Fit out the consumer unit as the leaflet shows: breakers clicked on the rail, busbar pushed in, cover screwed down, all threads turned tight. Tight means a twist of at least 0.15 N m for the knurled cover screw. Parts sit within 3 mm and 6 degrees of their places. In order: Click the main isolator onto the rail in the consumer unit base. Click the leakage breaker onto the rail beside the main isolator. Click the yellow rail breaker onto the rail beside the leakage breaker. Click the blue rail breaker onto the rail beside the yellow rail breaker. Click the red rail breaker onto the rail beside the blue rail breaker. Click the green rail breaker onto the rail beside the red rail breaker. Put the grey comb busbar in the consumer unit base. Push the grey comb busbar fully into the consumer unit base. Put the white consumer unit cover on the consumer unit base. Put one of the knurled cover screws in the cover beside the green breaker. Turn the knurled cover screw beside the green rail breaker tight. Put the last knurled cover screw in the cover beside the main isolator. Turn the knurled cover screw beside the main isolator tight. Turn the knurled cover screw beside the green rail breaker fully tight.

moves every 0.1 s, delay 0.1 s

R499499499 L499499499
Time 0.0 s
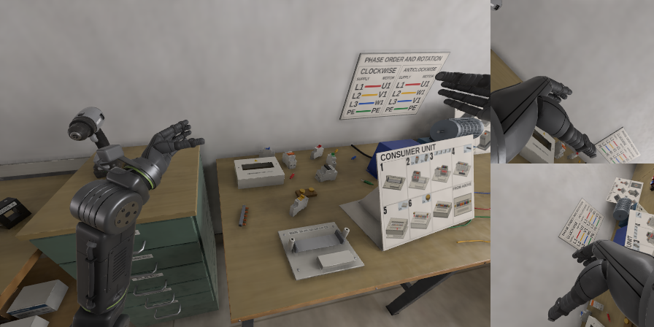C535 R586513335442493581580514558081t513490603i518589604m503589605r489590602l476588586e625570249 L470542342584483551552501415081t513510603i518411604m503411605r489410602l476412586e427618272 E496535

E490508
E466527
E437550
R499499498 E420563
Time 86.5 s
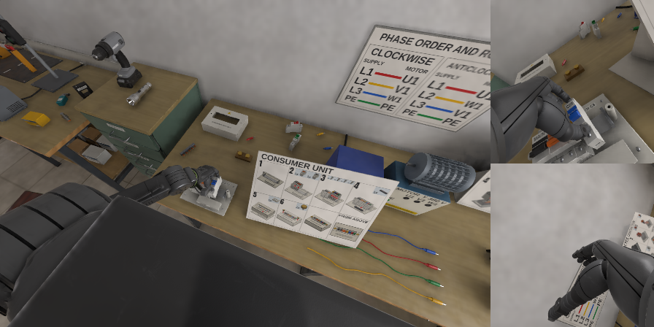C558 R624505289484493599598515516081t513490603i518589604m503589605r489590602l476588586e621562195 L469659329519598493462501408025t516487605i512436605m505462552r492464547l482465543e394599266 E522558

L497503500501504501500
L495507500502508502500
L494513500503509502500
L494516500502507502500
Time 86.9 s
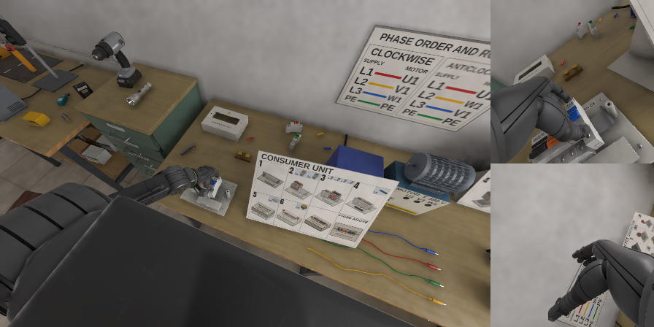C558 R624505289484493599598515516081t513490603i518589604m503589605r489590602l476588586e621562195 L468660330517598493457501410025t515487605i512435605m505462552r492464547l482465543e393598267 E522558

L496514500t499478495
L498510501
L499505500
L499504498
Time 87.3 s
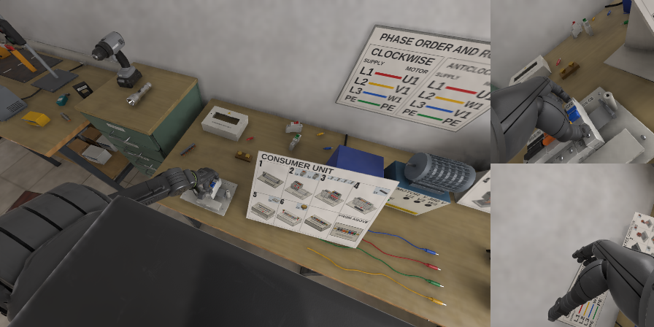C558 R624505289484493599598515516081t513490603i518589604m503589605r489590602l476588586e621562195 L467665330516599494453502412025t515487605i512435605m505462552r492464547l482465543e393597269 E522558

L499503498
L499503499t498478495
L499503500
L499504500
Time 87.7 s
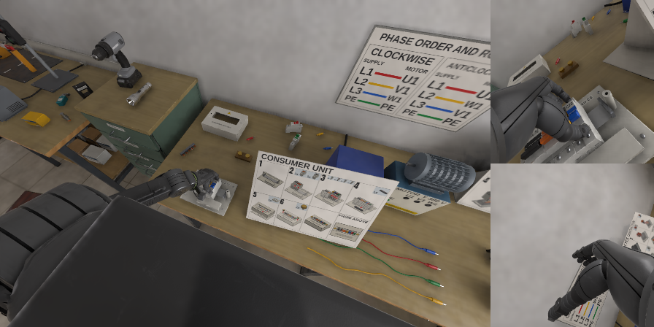C558 R624505289484493599598515516081t513490603i518589604m503589605r489590602l476588586e621562195 L467666330516599494453502412025t514487604i511435605m505462552r492464547l482465543e393598268 E522558

L499504499
L499503499
L499503499
Lt497478495
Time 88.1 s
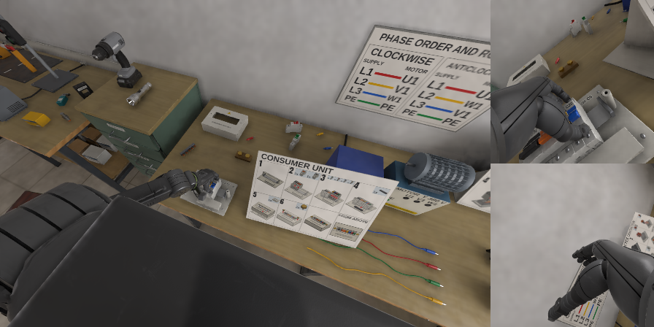C558 R624506289484493599598515516081t513490603i518589604m503589605r489590602l476588586e621562195 L467667330516599494453502412025t514487604i511435605m505462552r492464547l482465543e394599269 E522558

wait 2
Lt498489498i502511498
L499501499t501500500i500501500
Lt500501500i500499500
Lt500502500i500499500
Lt500502500i500499500
Lt500503500i500498500
Lt499509500i501491500m500501504r500500502l500501503
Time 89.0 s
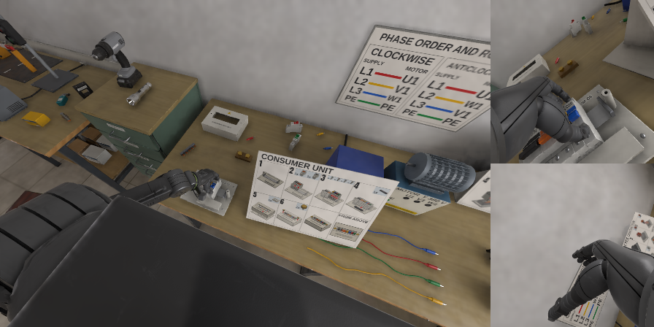C558 R624505289484493599598515516081t513490603i518589604m503589605r489590602l476588586e621562195 L467667330516599494453502412029t514489604i511433605m505462552r492464547l482465543e394599269 E522558

Lt498510500i501490500m500500505r500501503
Lt498509500i502490500m500500505r500502506l501501505
Lt498506500i502494500m500500505l500500503
Lm500500505l500500503
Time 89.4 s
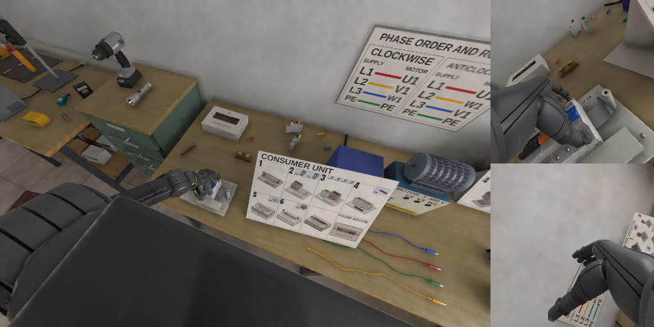C558 R624505289484493599598515516081t513490603i518589604m503589605r489590602l476588586e621562195 L467667330516599494453502412042t513497604i513423605m505463558r492466551l482466547e394599268 E522558

L499502500t499501500i500499500r500500503l500501503
L499502500t500490501i500510501m500500501r500500502l501501502
Lt501481500i500519500m500500498r500499499l501500499
L499503499t501475498i501524498m500500497r500500497
hold
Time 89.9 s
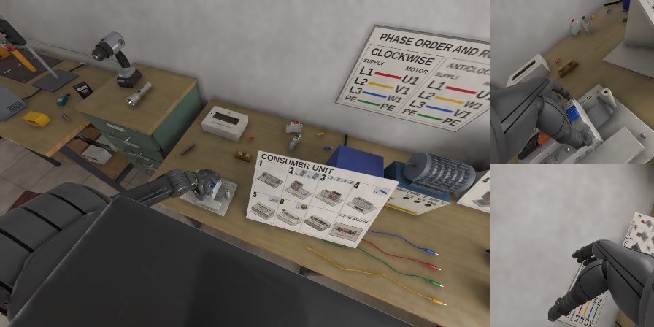C558 R624505289484493599598515516081t513490603i518589604m503589605r489590602l476588586e621562195 L467667330516599494453502412043t513498605i513423605m505463561r492466554l482467549e394599269 E522558

Lm500500497r500500498l500500498
Lr500500498
Lm500500497r500500498l500500498
hold
Lm500500498r500500498l500499498
L499500499
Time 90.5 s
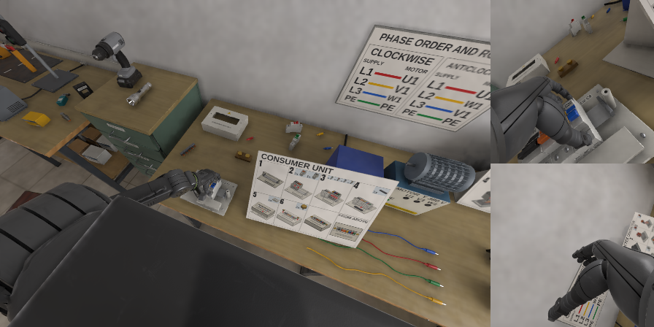C558 R624506289484493599598515516081t513490603i518589604m503589605r489590602l476588586e621562195 L467667330516599494453502412043t512498605i513422605m505463555r492466549l482466545e394599269 E522558

L499492499m500500498r500499498l500499498
L499481499502500500500
L499466499505500500500
L499456498510500502500
L500452497517499503500m500499499r499499499l500499499
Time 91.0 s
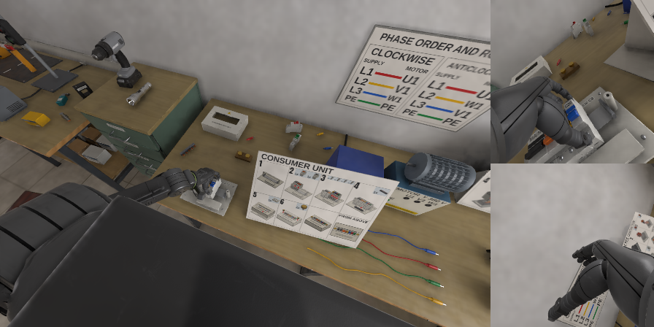C558 R624505289484493599598515516081t513490603i518589604m503589605r489590602l476588586e621562195 L467663330515599495453503412043t513498605i513422605m505463554r492465548l482465543e392597268 E522558

L500455496522498505500
L499462496523498505500
L499470496519498504500
L499481498513499503500
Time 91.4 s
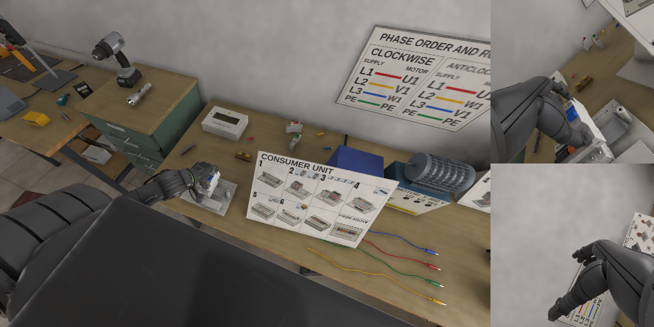C558 R624505289484493599598514516081t513490603i518589604m503589605r489590602l476588586e621562195 L467649330512598515454519413043t513498605i513422605m505462553r491465547l482464543e392597259 E522558

L499490499
hold
hold
hold
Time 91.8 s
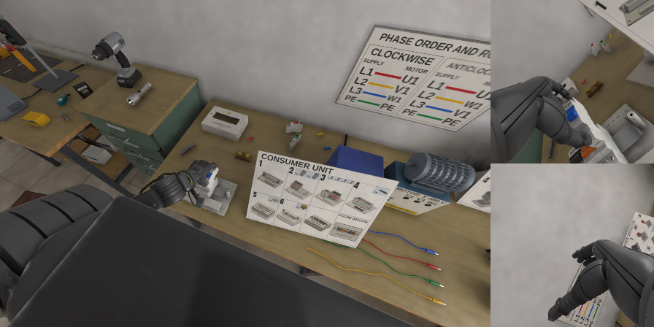C558 R624505289484493599598515516081t513490603i518589604m503589605r489590602l476588586e621562195 L467644330509596526454527415043t512498605i513422605m505462553r491465547l482464543e393598254 E522558

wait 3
L500500499
hold
L500500499
hold
hold
L500499499 B501500500
B507501500
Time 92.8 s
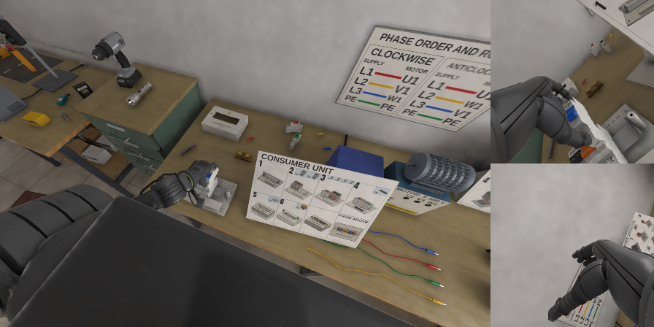C558 R624505289484493599598515516081t513490603i518589604m503589605r489590602l476588586e621562195 L467644330509596526454527415043t512498605i513422605m505462553r491465547l482464543e393598253 E522558

B518503500
B530505500
B540506500
B549507500
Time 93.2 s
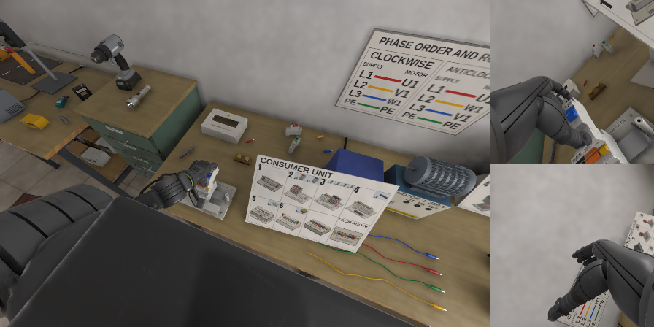C557 R624505290484492598598514517081t513490603i518589604m503589605r489590602l476588586e621563198 L468644330509596527454528416043t512498605i513422605m505462553r491465547l482464543e394598256 E522558

B555508501
B558509501
B558509500
B556508500
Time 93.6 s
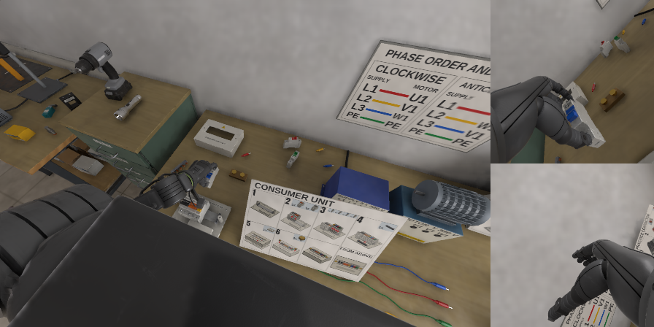C558 R624506289484493599598515516081t513490603i518589604m503589605r489590602l476588586e621562195 L467644329509596526454527416043t512498605i513422605m505462553r491465547l482464543e393598253 E522558

B551507500
B544506500
B534505500
B523504500
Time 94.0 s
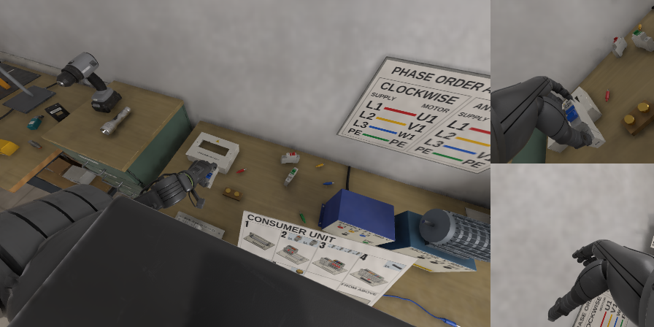C558 R624506289484493599598515516081t513490603i518589604m503589605r489590602l476588586e620562194 L467644329509596526454527415043t512498605i513422605m505462553r491465547l482464543e393598252 E522558

B511502500
hold
hold
hold
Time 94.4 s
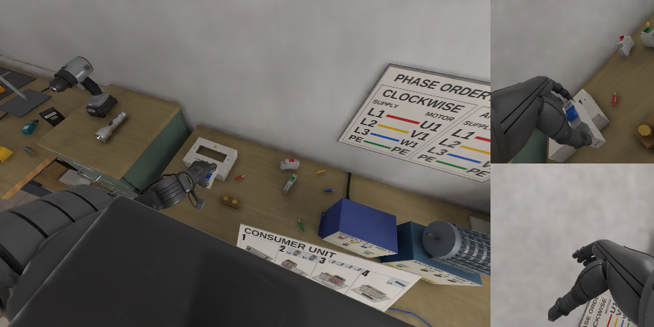C558 R624505289484493599598514516081t513490603i518589604m503589605r489590602l476588586e620563194 L467644328509596526454527415043t512498605i513422605m505462553r491465547l482464543e393598251 E522558

hold
hold
hold
hold
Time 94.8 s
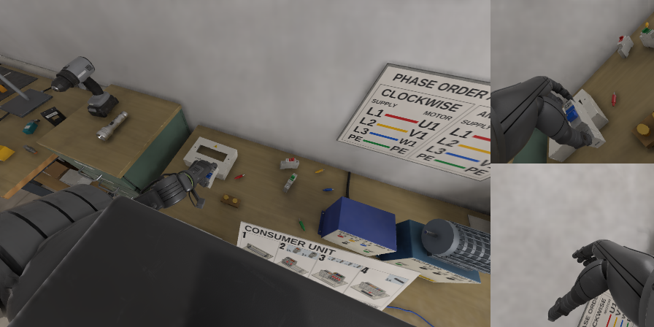C558 R624506290484493599598515516081t513490603i518589604m503589605r489590602l476588586e621562195 L467644329509596526454527415043t512498605i513422605m505462553r491465547l482464543e393598253 E522558

hold
hold
hold
hold
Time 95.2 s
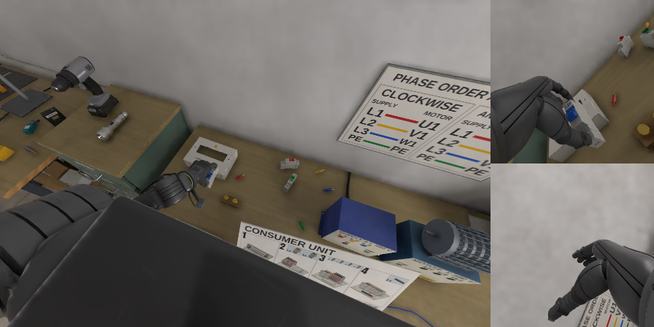C558 R624505289484493599598514516081t513490603i518589604m503589605r489590602l476588586e621562195 L468644329509596526454527416043t512498605i513422605m505462553r491465547l482464543e393598253 E522558

L506501510500499499500
L513502522500497498500
L522503537500495496500
L529504548500493495500
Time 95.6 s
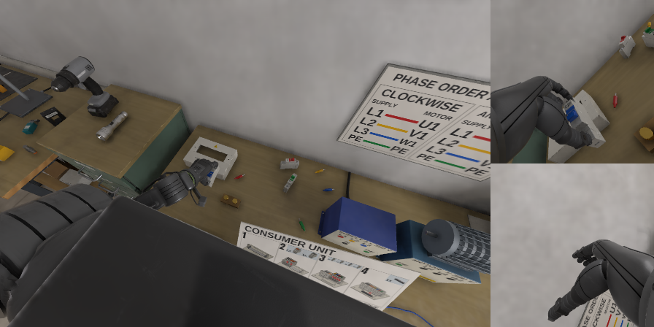C558 R624505289484493599598514516081t513490603i518589604m503589605r489590602l476588586e621562195 L469644332509596526455528415043t512498605i513422605m505462553r491465547l482464543e395600255 E522558

L537504554500491494500
L544505554499491493500
L552505548498490492500
L558505542498490491500
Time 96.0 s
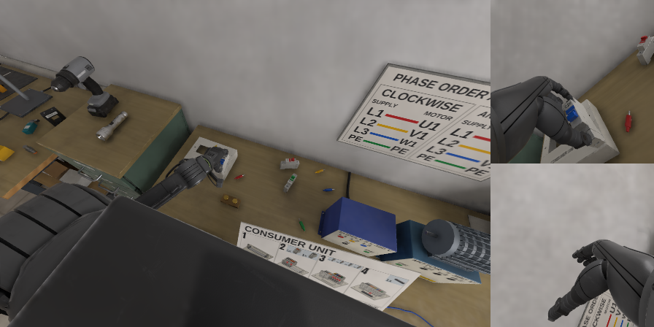C558 R624505289485493599598515516081t513490603i518589604m503589605r489590602l476588586e621562195 L479646348512596527464529411043t512498605i513422605m505462553r491465547l482464543e408612266 E522558

L563505535497490491500
L566504530496490491500
L568505526495490491500e574512526
L570505523494490491500e565503532
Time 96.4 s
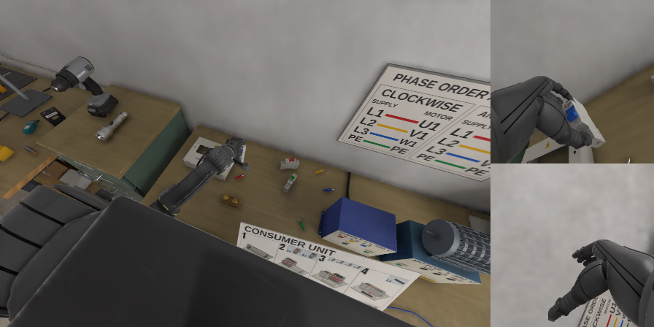C558 R624505289485493599598515516081t513490603i518589604m503589605r489590602l476588586e620562195 L498649360518595525477529407043t512498605i513422605m505462553r491465547l482464543e431621275 E522558

L571505518493490491500e556494538
L571505512491490491500e550488542
L571504502488491491500e546483542
L570504494486492491500e545481538
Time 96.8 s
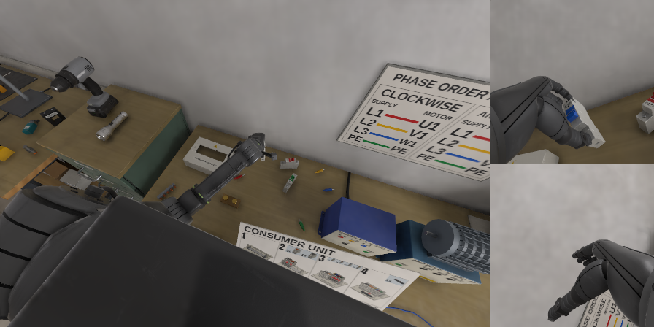C558 R624506289485493599598515516081t513490603i518589604m503589605r489590602l476588586e620562195 L521651366525595519490522403043t512498605i513422605m505462553r491465547l482464543e450621286 E522558

L568504488485492492500e549481527
L563506485484493493500e552483516
L547512486488495495500e544487506
L530518490492497496500e530492501
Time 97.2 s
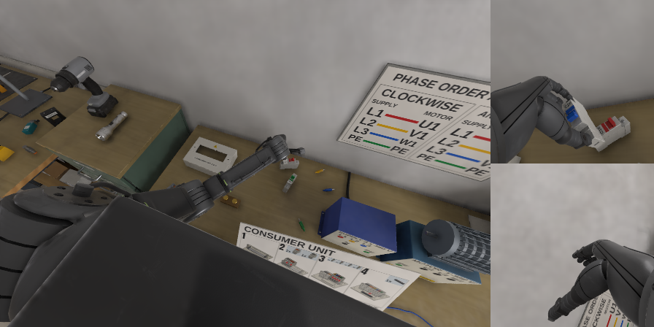C558 R624505289485493599598515516081t513490603i518589604m503589605r489590602l476588586e620562195 L543653363531595507500507400043t512498605i513422605m505462553r491465547l482464543e465615295 E522558

L514516494496499498500
L504512497
hold
hold
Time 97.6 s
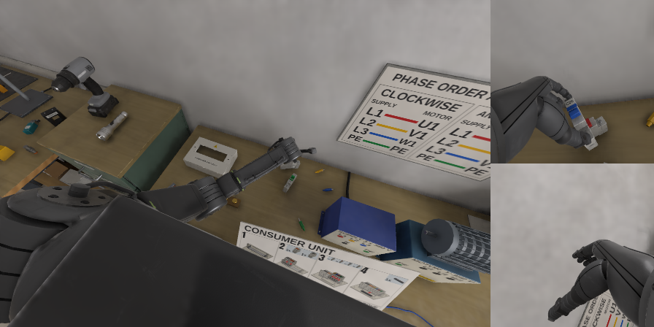C558 R624505289484492599598514516081t513490603i518589604m503589605r489590602l476588586e621562196 L551656362535594502503501400042t512496605i513421605m505462553r491465547l482464543e473613297 E522558

hold
hold
L500506499
L500502499
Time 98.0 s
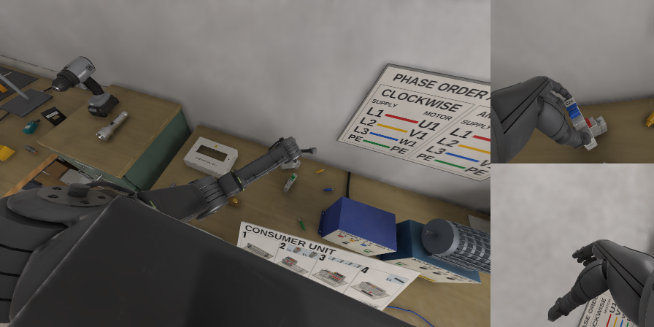C558 R624505289484493599598514516081t513490603i518589604m503589605r489590602l476588586e621563196 L551656362535594502503501400042t512496604i513421605m505462553r491465547l482464543e473613297 E522558

L500497499
L499491499
L498482498
L497472498
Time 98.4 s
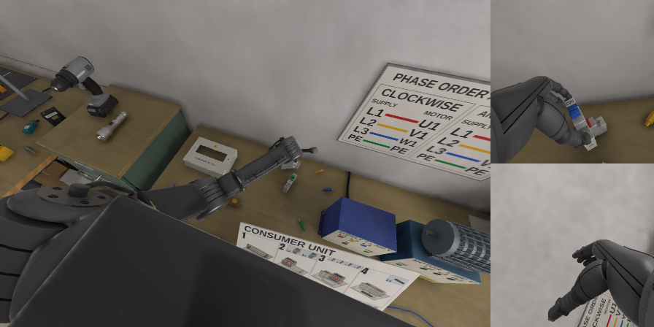C558 R624506289484493599598515516081t513490603i518589604m503589605r489590602l476588586e620562195 L551655361534594501503500400043t512497605i513421605m505462553r491465547l482464543e472613295 E522558

L497468498
L498469499
L499477500
hold
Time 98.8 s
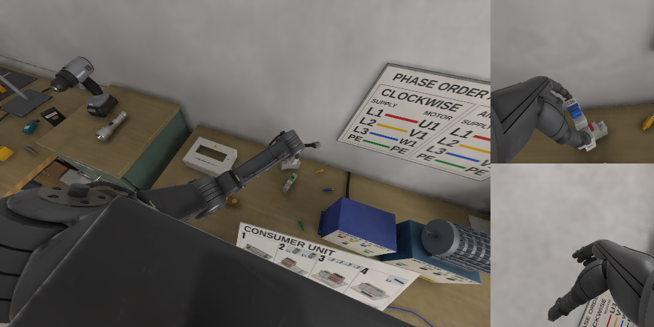C558 R624505289484493599598514516081t513490603i518589604m503589605r489590602l476588586e620562195 L551646361534594501503500400042t512497605i513421605m505462553r491465547l482464543e471613296 E522558

hold
hold
hold
hold
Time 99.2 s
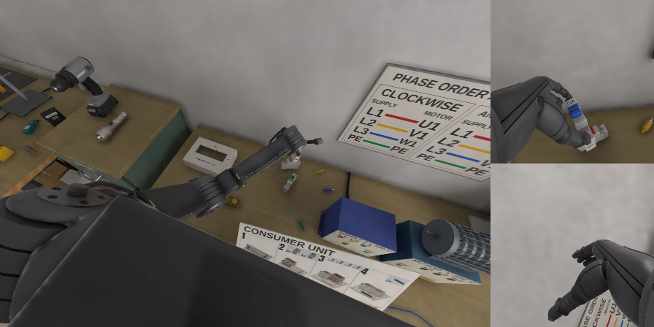C558 R624505289484493599598515516081t513490603i518589604m503589605r489590602l476588586e620562195 L551643361534594501503500400043t512497605i513421605m505462553r491465547l482464543e471612297 E522558

hold
hold
L498499500
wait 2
L489503492503501500500
L479509484506502501500
L466517473510504501500
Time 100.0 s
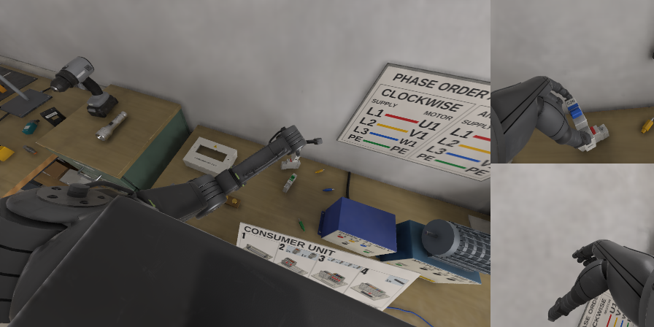C558 R624505289484493599598515516081t513490603i518589604m503589605r489590602l476588586e620562195 L550643360534594501502500400043t512497605i513421605m505462553r491465547l482464543e471613296 E522558

L456522466512506501500e443521474
L449526461509508500500e432516475
L446528459504510499500e427509477
L444529459497511496500e426502479
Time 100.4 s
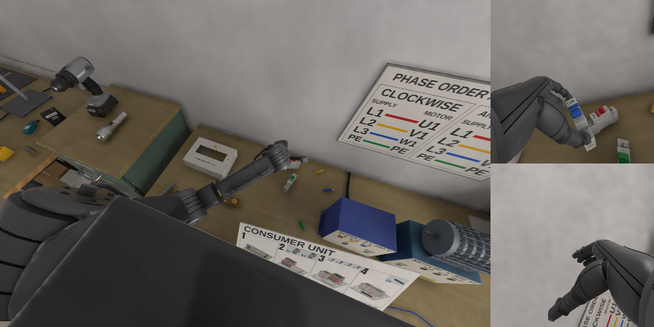C558 R624505289484493598598515517081t513490603i518589604m503589605r489590602l476588586e620562195 L538649352533594510497512401043t512497605i513421605m505462553r491465547l482464543e455619289 E522558

L445529460491512494500e427495483
L449528464487512493500
L456527469486512493500
L468527479489508495500
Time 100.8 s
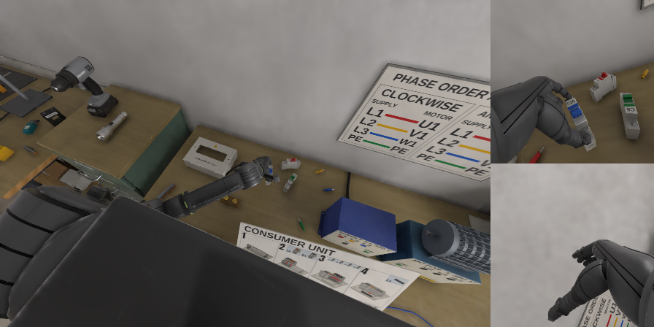C558 R624505289484493598598515517081t513490603i518589604m503589605r489590602l476588586e620562195 L522659339539592500485507401043t512497605i513421605m505462553r491465547l482464543e433619283 E522558

L481526488493505497500
L491520495
hold
hold
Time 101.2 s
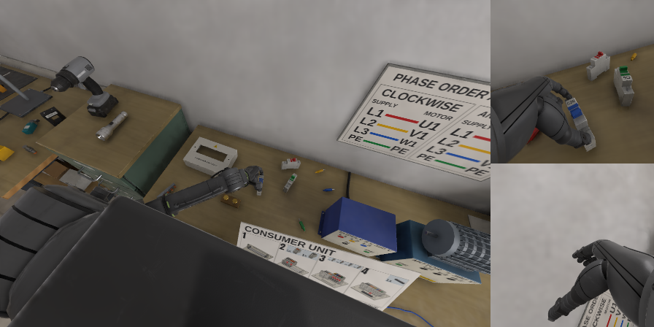C558 R624505289484493599598515516081t513490603i518589604m503589605r489590602l476588586e621562195 L514667334542590489478498402043t512497605i513421605m505462553r491465547l482464543e424617282 E522558

hold
hold
hold
L499502499
L499504499
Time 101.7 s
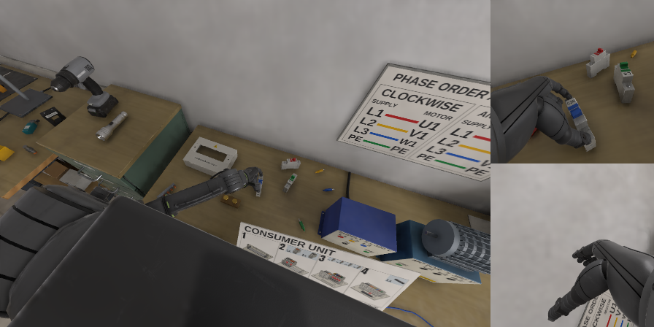C558 R624505289484493599598515516081t513490603i518589604m503589605r489590602l476588586e620562195 L514668334542590488478497403043t512497605i513421605m505462553r491465547l482464543e424617282 E522558

L499506499
L499506500
L499504500
hold
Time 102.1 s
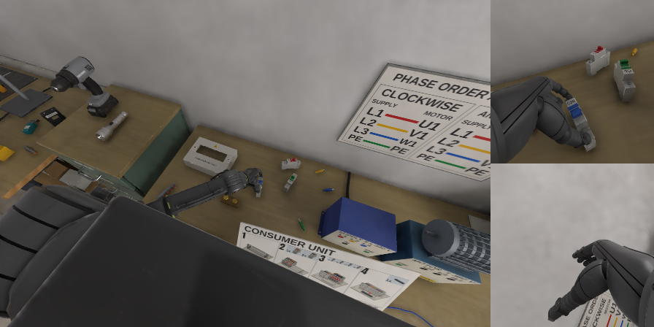C558 R624505289484493599598515516081t513490603i518589604m503589605r489590602l476588586e620562195 L514670334542590488478497403043t512497605i513421605m505462553r491465547l482464543e424617281 E522558

hold
hold
hold
L499500500500500500500
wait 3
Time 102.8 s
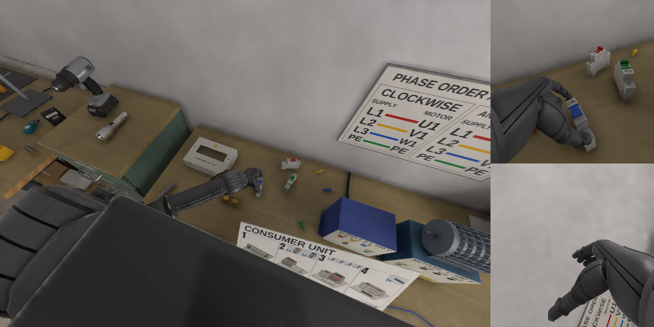C558 R624505289484493599598515516081t513490603i518589604m503589605r489590602l476588586e621562195 L514670334542590489478498402043t512497605i513422605m505462553r491465547l482464543e424617281 E522558

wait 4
Lt502477498i501525499r500499500
L499501499t501486500i500517501m500501503r500500501l500500501
L499502499499500500500t500499501i499503502m500500505r500501505l501502504
Lt500508500i499494500m500501508r500503506l501503505
Lt500509499i499493499m500500505r500501507l501502505
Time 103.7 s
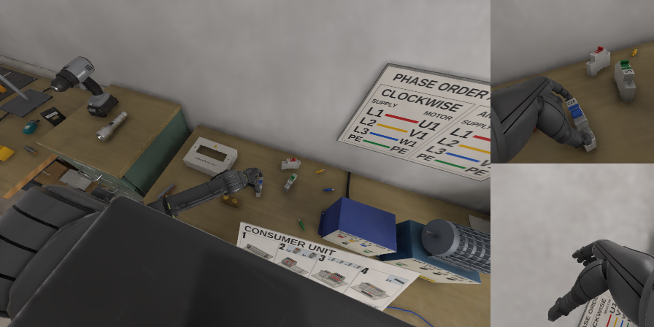C558 R624505289484493599598515516081t513490603i518589604m503589605r489590602l476588586e621562195 L514670334543590489478498402042t512497605i513422606m505463556r491465550l482466545e424617281 E522558

Lt500511499i499492499m500500504r500500504
Lt500507498i499492498m500500503
Lt500502500r500500501l500500501
Lt500499500l500500501
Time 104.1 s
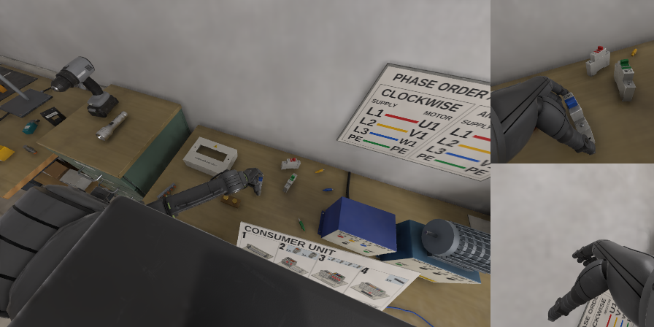C558 R624505289484493599598515516081t513490603i518589604m503589605r489590602l476588586e621562195 L514670334542590488478498402057t513508604i513414605m505463562r491466555l482467549e424617281 E522558

Lt500498501
hold
Li499499499
Lt500499500i499500500
hold
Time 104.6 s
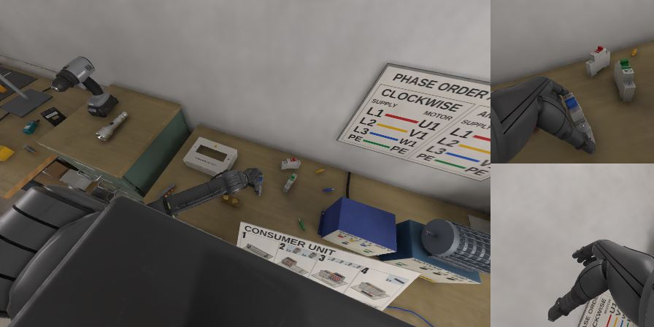C558 R624505289484493599598515516081t513490603i518589604m503589605r489590602l476588586e621562195 L514670334543590488478498402055t513507604i513414605m505463563r491466555l482467550e424617281 E522558

hold
hold
Li499501500
L499501499
L499501497i499502500
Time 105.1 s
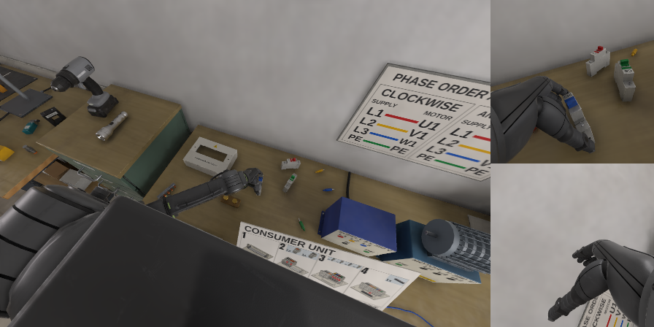C558 R624505289484493599598515516081t513490603i518589604m503589605r489590602l476588586e621562195 L514670334542590488478498402055t513506604i513414605m505463563r491466555l482467550e424617281 E522558

L498500495
L498498494
L498495495i498502500
L498491497
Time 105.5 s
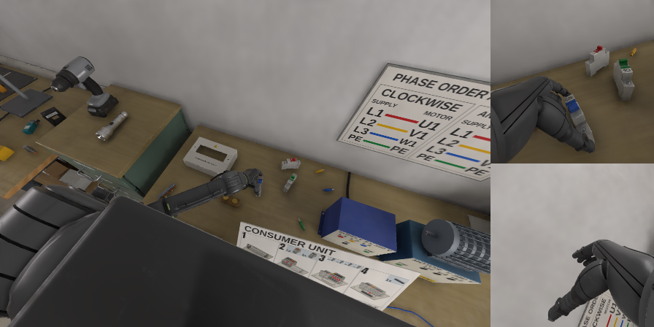C558 R624505289484493599598515516081t513490603i518589604m503589605r489590602l476588586e620562195 L514670333542590488478498402054t513506604i513415605m505463563r491466555l482467550e424617281 E522558

L499486500500500501500t500495500i500506500
L500479502501499504500i501507500
L501476503502499508500t500495500i501506500
L502476504504498512500t500495500
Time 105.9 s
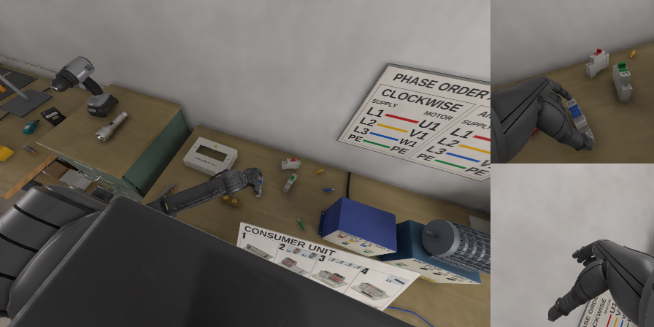C558 R624505289484493599598515516081t513490603i518589604m503589605r489590602l476588586e620562195 L514666332541590488478497402047t513502605i512421605m505463563r491466555l482467550e423617281 E522558

L503478505505498515500t500495501i501506501m500500499
L502482504505497516500t500497500i500501500
L502486503504498513500
L501492501503498509500
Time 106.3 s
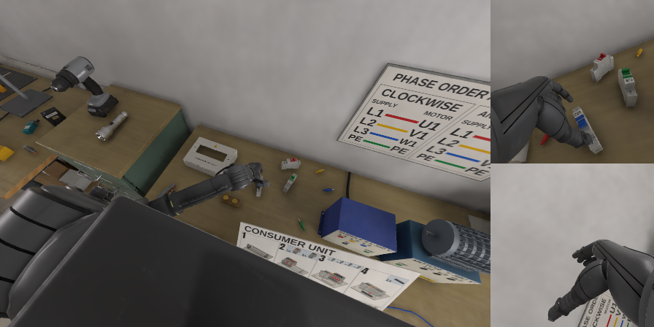C558 R624505289485493599598515516081t513490603i518589604m503589605r489590602l476588586e620562195 L514659334528596494481499402039t513497605i513427605m505463562r491466555l482467550e427617283 E522558

L500495501i500499500m500500501
L499498500
hold
hold
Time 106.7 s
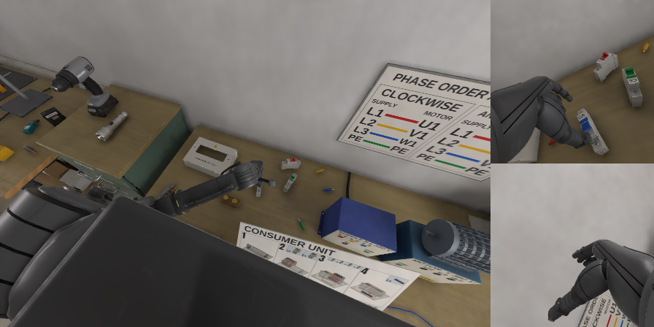C558 R624505289484493599598515516081t513490603i518589604m503589605r489590602l476588586e620562195 L514657335521598496482500402040t513497605i512425605m505463563r491466555l482467550e430618285 E522558

L500503499501500504500
L501508498501500509500
L502514498502501515500
L502520498503500517500t500498500i500504500
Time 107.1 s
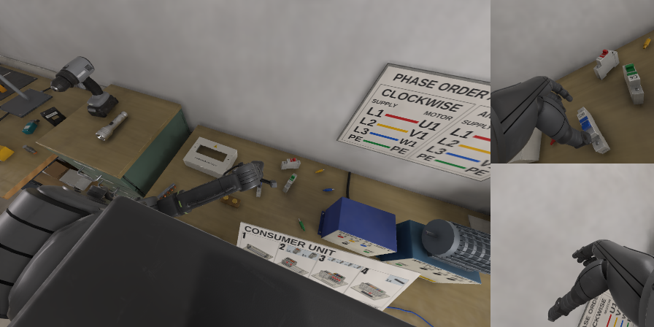C558 R624505289484493599598515516081t513490603i518589604m503589605r489590602l476588586e621562195 L515659335515599497482500402040t513497604i512425605m505463563r491466555l482467550e432618285 E522558

L501525498502500514500t500496500i500506500e519503504
L501527498t500496500i500506500e513502502
L500521498501500504500t500496500i500506500
L499512499t500496500i500506500
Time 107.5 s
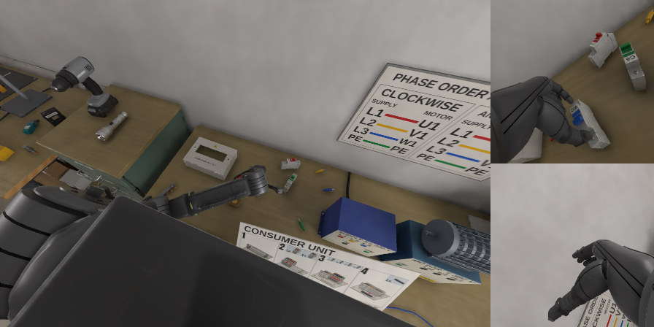C558 R624505289485493599598515516081t513490603i518589604m503589605r489590602l476588586e620562195 L515668334501600500482500402033t513493604i512431605m505463563r491466555l482467550e438619286 E522558

Li500505500
Lt500496500i500505500
Lt500496500i500499500
Li500503500
Lt501489499i502512498m500500498r500500498l500500499
Lt501482497i502520496m500500497l500500498
